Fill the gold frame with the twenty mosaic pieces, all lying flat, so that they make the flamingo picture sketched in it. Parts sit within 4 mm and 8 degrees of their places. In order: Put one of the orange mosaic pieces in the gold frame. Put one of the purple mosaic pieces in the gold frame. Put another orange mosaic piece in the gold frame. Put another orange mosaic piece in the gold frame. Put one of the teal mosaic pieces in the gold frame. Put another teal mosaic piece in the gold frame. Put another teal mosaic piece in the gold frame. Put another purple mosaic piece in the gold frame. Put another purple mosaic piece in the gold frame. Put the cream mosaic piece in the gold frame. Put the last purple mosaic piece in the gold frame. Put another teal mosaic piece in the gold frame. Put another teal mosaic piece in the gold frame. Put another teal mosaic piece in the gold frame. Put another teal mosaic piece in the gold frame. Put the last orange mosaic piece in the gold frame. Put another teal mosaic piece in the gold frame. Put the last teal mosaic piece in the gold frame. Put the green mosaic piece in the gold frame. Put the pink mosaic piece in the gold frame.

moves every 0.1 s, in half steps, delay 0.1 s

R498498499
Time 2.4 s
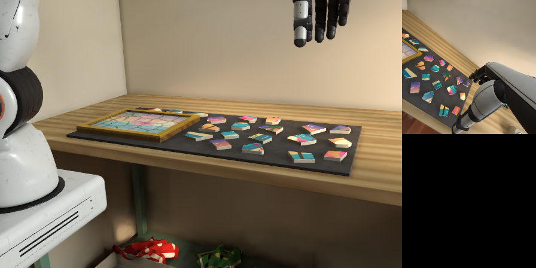C517 R553511444499600500539500592136t521485675i530648677m506649678r482650673l460647646e442446406

Ri499500500m500498500
Ri497500500m500473498r500485502l500497502
Ri494500500m501437479r501441491l502469509
Ri493500499m502422446r502416458l509424494
Rm503443439r503428424l511413455
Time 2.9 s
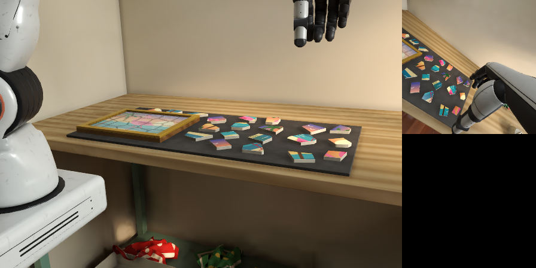C517 R553511444499600500539500592119t521485675i525648677m506602667r483609671l461628653e442446406

Rm502476455r501466433l506444432
Rm501495482r501493464l502483451
Rm500498491r501500491l501501480
Rm500500494r501500497l501502494
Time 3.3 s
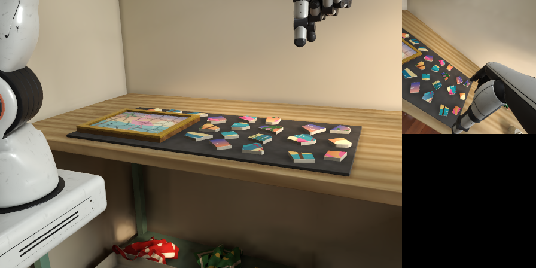C517 R553511444500600500539500592097t521484675i522643678m509562611r485556596l469554591e442446406

R497504501r501501498
R497518501l500501496e500518500
R497534501e500536500
R498548499e500544500
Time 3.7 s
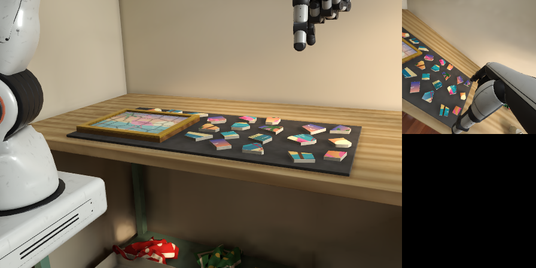C517 R553514444499600500539500592097t521484675i522643678m509562606r486557594l470556585e442448406

R498548499e500542500
R498546499e500542500
R497540501e500542500
R497530501e500542500
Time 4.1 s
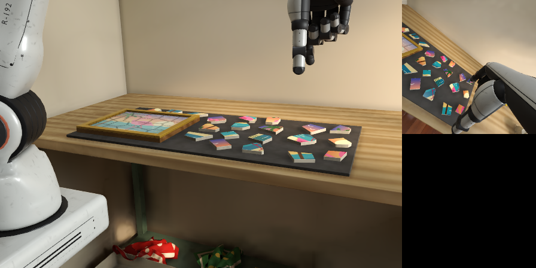C517 R553525444499600500539500592097t521484675i522643678m509562606r486557594l470555585e442457406

R498516499e500532500
hold
hold
hold
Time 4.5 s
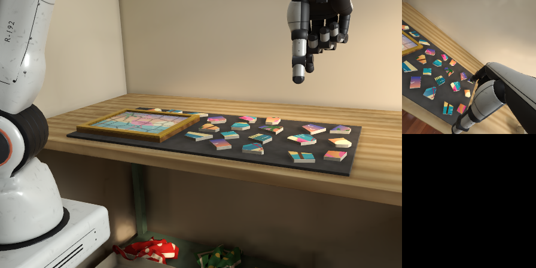C517 R553528444500600500539500592097t521484675i522643678m509562606r486557594l470555585e442463406

hold
R499502502t500501500i499501500
R502504501t500506501i499495500
R504510500t500511501i500490500
R507516499t500515501i500488500
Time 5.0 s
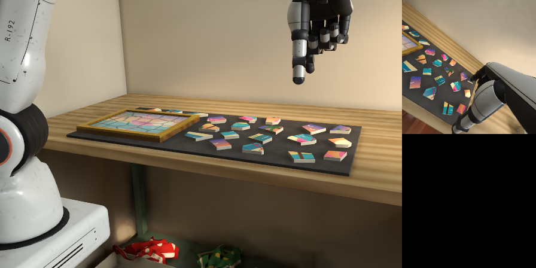C517 R553528444499600500539500592095t522486676i521642678m509562606r486557594l470555585e442463406

R509524500t500513501i500489500
R510528498t500513500i500488500
R512530499t500512500i500488500
R512530499t500511500i500489500
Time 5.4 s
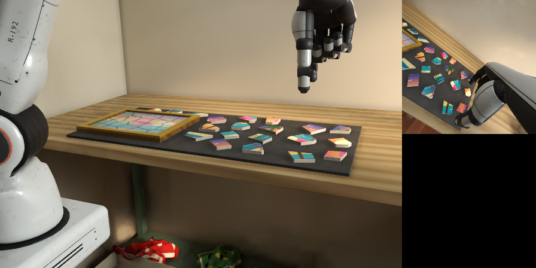C517 R555533444499600500538501592070t522503677i521626678m509562606r486557594l470555585e445464406

R511530501500498500500t500511500i500488495
R512528499t500510499i500488489
R513530500t500509495i501488482
R512530499t500509489i502489483
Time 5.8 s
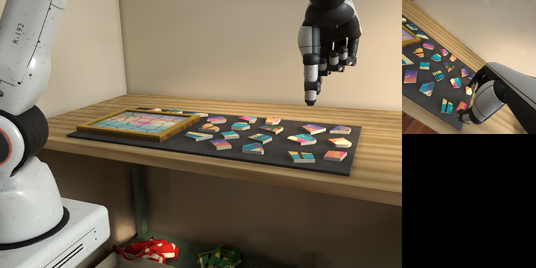C517 R558540443499600500538501593047t522517677i522609673m509562606r486557594l470555585e449466406

R512530499501500498500t501509483i501497491
R512530499t500505488i501497496
R512532499t500504489
R512530499t501505494
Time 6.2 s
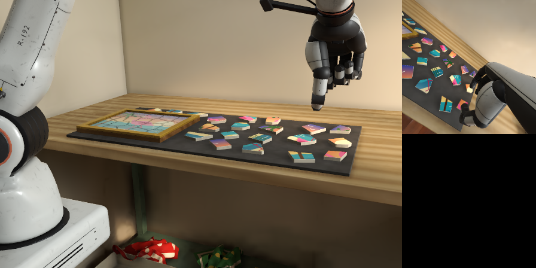C517 R562547443499600500538500593031t523529661i523601657m509562606r486557594l470555585e452468406

R512532499
R512530499t501502500
R512530499t500501502i501496499m500500498r500500499l500500499
R511532501500498500500t500499499i500499500m500500499r499500500l501500500
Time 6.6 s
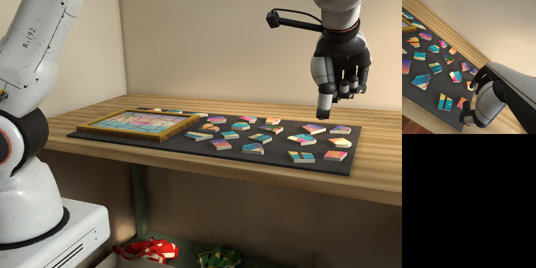C517 R565554443499600500538500593026t524533655i524599656m509562606r486557594l470555585e456470406

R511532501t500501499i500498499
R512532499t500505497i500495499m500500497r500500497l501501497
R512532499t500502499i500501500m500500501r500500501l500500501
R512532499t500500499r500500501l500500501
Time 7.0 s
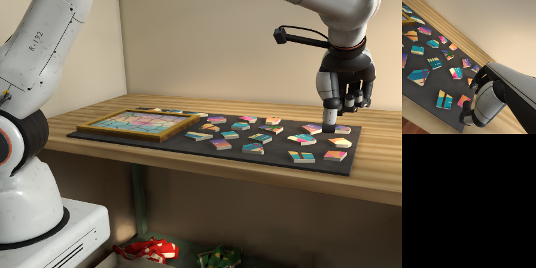C517 R568562443499600500537501593023t523534655i524596655m509562604r486557593l470556584e461472406

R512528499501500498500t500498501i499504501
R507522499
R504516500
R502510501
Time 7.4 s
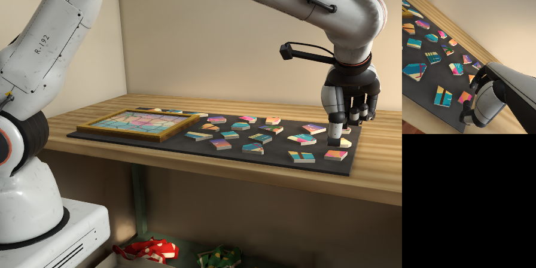C517 R570568442499600500537500593024t523535655i524598656m509562605r486557594l470556585e464475406

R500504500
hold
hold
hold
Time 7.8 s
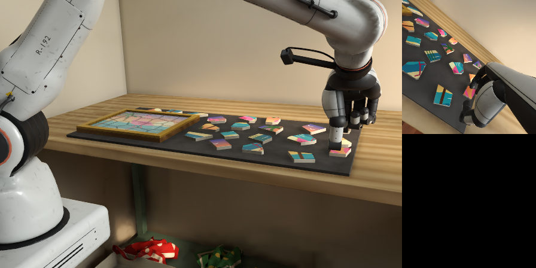C517 R571570442500600500537500593024t523535655i524598656m509562605r486557594l470556585e465475406

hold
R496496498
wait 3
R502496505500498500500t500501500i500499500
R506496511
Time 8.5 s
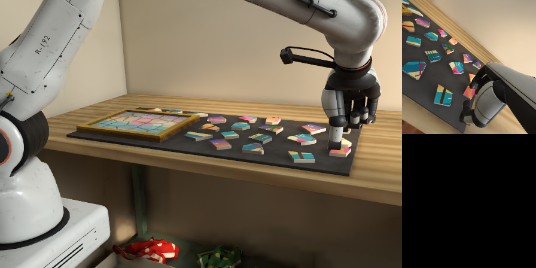C517 R571570442499600500536500593024t523535655i524598656m509562605r486557594l470556585e465475406

R515496520500496500500
R519496526498494499500
R516498523498494499500
R509500513
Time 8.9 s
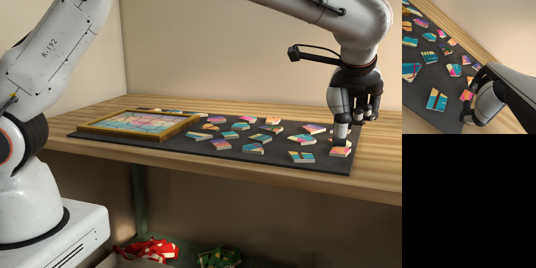C517 R574569447499600499533501594023t523535655i524598656m509562605r486557594l470556585e468478408

R502500505
hold
R498498499
hold
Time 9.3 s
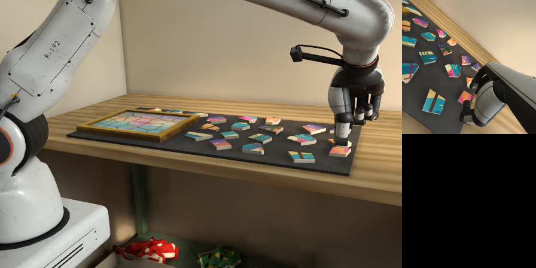C517 R575570448499600499532501595023t523535655i524598656m509562605r486557594l470556585e470479409

hold
R498502499503500499500
R500506500
R501510498501500498500
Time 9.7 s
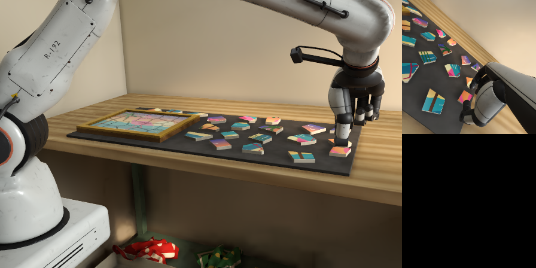C517 R575570448500600500532500595023t523535655i524598656m509562605r486557594l470556585e470479408

R498510499
R498510499
R498508499
R498508499
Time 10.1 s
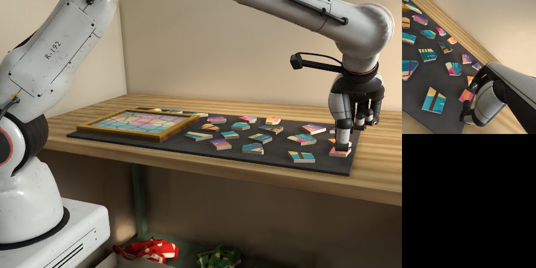C517 R576573448500600500532500595023t523535655i524598656m509562605r486557594l470556585e470480408

R498508499
R498510499
R497510501
R497510501
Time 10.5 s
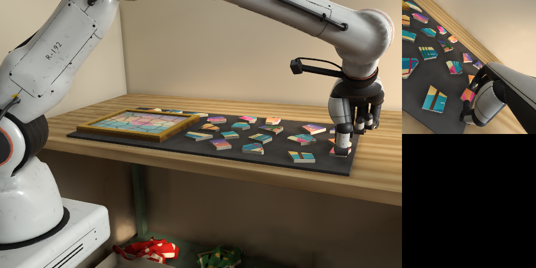C517 R576575448500600500532499595023t523535655i524598656m509562605r486557594l470556585e471480408

R498510499
R498510499
R498498499
hold
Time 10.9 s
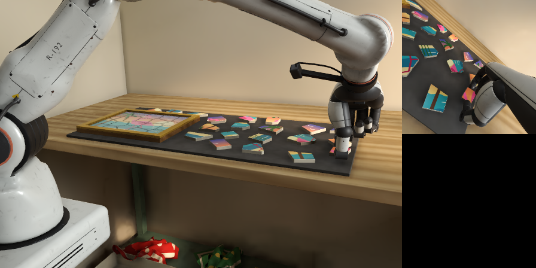C517 R576577448501600501532499595023t523535655i524597656m509562605r486557594l470556585e471480408

hold
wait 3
R497494501
R497490501t500503499i500497500
R497490501499500502500t501505499i501495500
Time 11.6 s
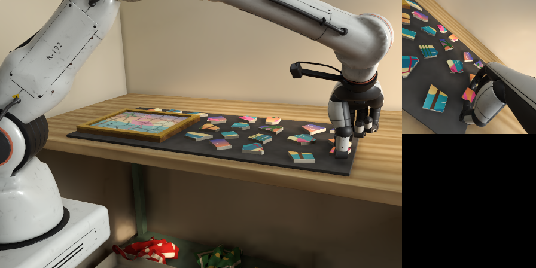C517 R576576448500600500532499595023t523535655i524597656m509562605r486557594l470556585e471480408

Rt501505500
Ri501495500
Rt500502500i499500500
Ri499501500
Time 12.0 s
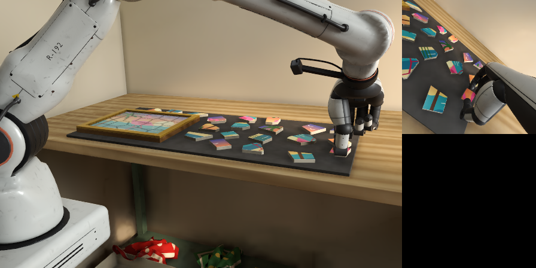C517 R575575448499600500532500595016t524540655i525593656m509562605r486557594l470556585e471480409

Rt500502500
Rt500503500
Rt500503500
Rt500503500
hold
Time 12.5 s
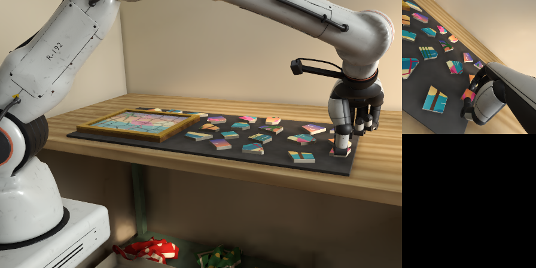C517 R575575448499600500532500595013t524544655i524594657m509562605r486557594l470556585e471480409

Rt500502500
hold
Rt500502500
hold
Rt500502500
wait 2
Rt500501500
Rt500501500
hold
Rt500502500
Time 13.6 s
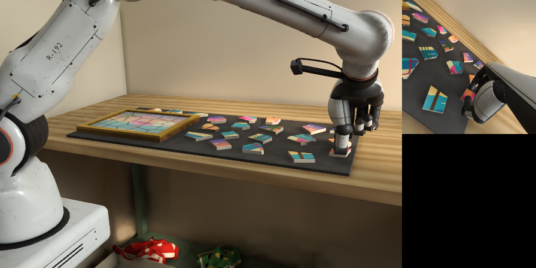C517 R575575448499600500532500595008t525549655i524594657m509562605r486557594l470556585e471480409

hold
Rt500497500i500499500
Rt500499499i501497499m500500498r500500499l501500498
Rt500502498i501494498m500499495r500500496l501500496
Rt500507497i501492497
Rt501506498m500500495r500500496l501501496
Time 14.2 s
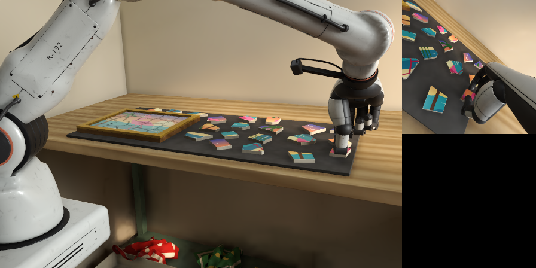C517 R575575448499600500532500595005t525550653i525590655m509561602r486557591l470556582e471480409

Rt500499502i500499502m500501504r500500503l500500503
Rt500498503i500498503r500500504
Rt499499502i500498502
Rt499502501i500496501
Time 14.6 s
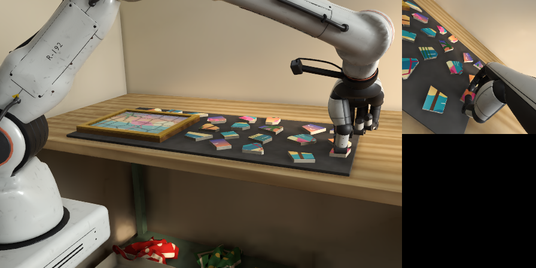C517 R575575448500600500532500595001t525551655i525586656m509562604r486557593l470556584e471480409

Rt500504500i501495500m500500501
Rt500504500i500495500
Rt500504500i500495500
Rt500503500i500495501
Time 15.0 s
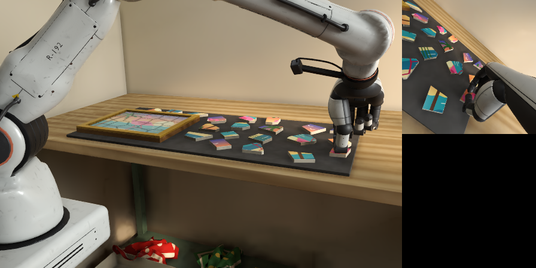C517 R575575448499600500532500595000t524555655i526581656m509562605r486557594l470556585e471480409

Rt500503500
Rt500503500i500495501
Rt500502499i500498499
Rt501505497i501495497m500500497r500501497l501500497
Rt500503498i500497498m500499495r500500496l501500496
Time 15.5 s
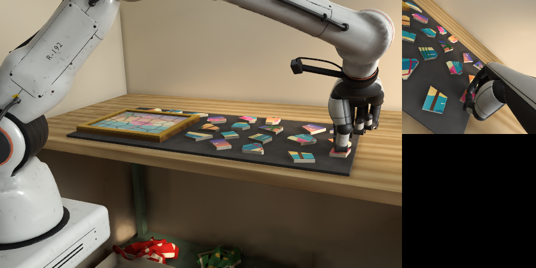C517 R575575448499600500532500595000t524558655i526576657m509562605r486557594l470556585e471480409

Rr500500496
Rt500502499m500500495r500500496l500500496
R498498499i501498499r500501497l500501497
R498488499m499501497r500501497
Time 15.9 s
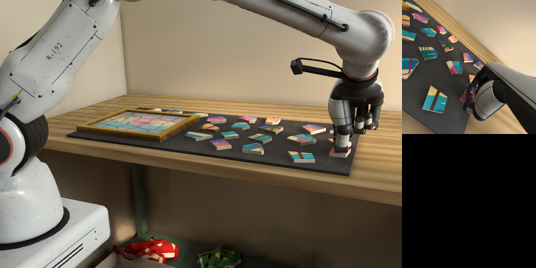C517 R575575448499600500532500595000t524559654i526576656m509561600r486557589l470556580e471480409

R498480499r500501498
R497474501t500502499i500499499
R497478501t500501499
R498486499t500495500i499505500m501500502r500500502l501500501
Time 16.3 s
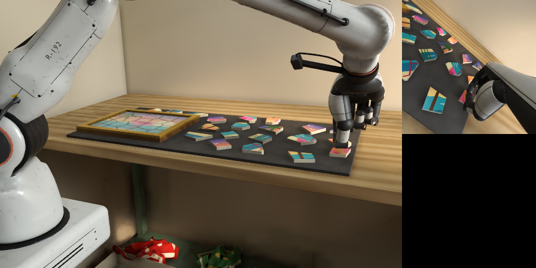C517 R575572448500600500532500595000t524559654i527576656m508562597r486558586l470557578e471480409

Rt499484502i498514501m501499504r500500503l501499503
Rt500478502i498520500m500500508l500499506
Rt500481502i498517500r499500503
Rm500500503r499500503
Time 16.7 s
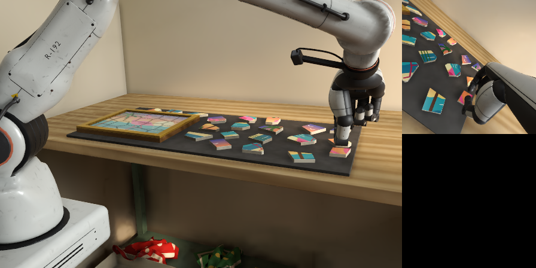C517 R575571448500600500532500595009t524545656i525589657m509561601r486558589l470556581e470479408

Rt500497498i499503500m500500501r500500503
Rr500500503
Rt500501498i500499500
Rt500501500i500499500r500499502
R497498501501500498500
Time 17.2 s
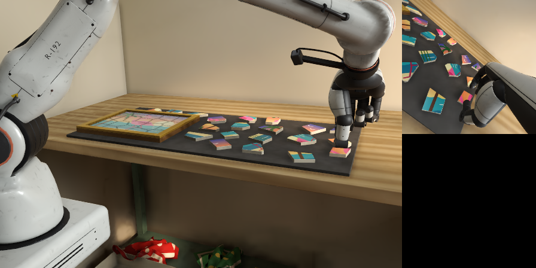C517 R575571448499600500532500595023t524535654i524598656m509562605r486558593l469556584e470479408

hold
hold
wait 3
R499506497500498500500
R498512495500496500500
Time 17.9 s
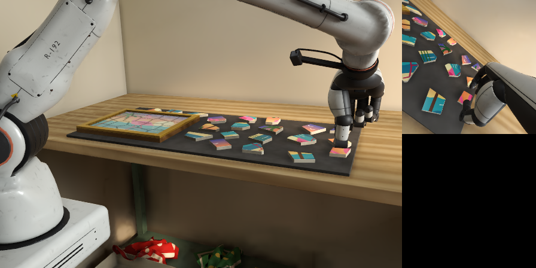C517 R575571448500600500532500595022t524536655i524597656m509562605r486557594l469556584e470479408

R498518495
R497516497500498500500
R498514499
R498508499
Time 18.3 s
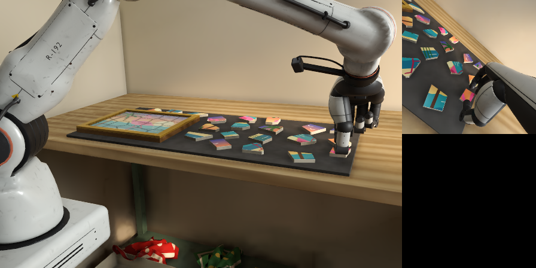C517 R575574447500600500530500595022t524536655i524597656m509562605r486557594l469556584e471480408

R497504501
R497502501
hold
R498498499
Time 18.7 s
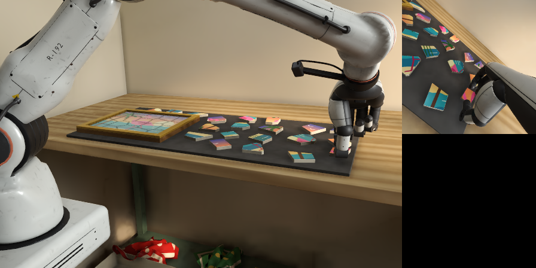C517 R575576447500600500530500595022t524536655i524597656m509562605r486557594l469556584e472481408

Rt500502500i500497500
Rt500505500i500495500
hold
Rt500501500i500499500
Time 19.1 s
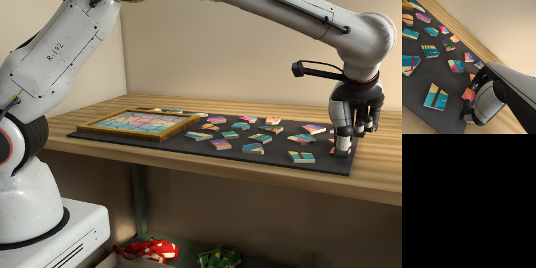C517 R575576447500600500530500595019t524538655i524595657m509562605r486557594l469556584e472481408

Rt500501499i501497499m500500499r500500499
Rt500505497i501494497m500500496r500500496l501500496
Rt500507497i501492496m500500495l501501496
Rt501508497i501492497m500500495r500500496
Rt501509497i501491497m500500495r500500496l501501496
